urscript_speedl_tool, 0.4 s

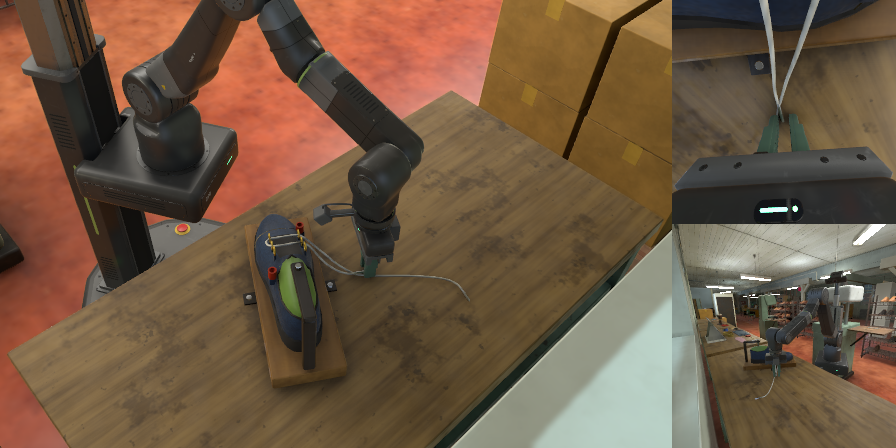R 90 931 756, 0 100 0, -21 0 98, 14. Camera 946, 3 74 68, 100 -3 0

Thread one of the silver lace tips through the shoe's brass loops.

speedl(in_tool([0.043, -0.001, 0.000, 0.00, 0.00, 0.00]), a=5)
rq_move(222)
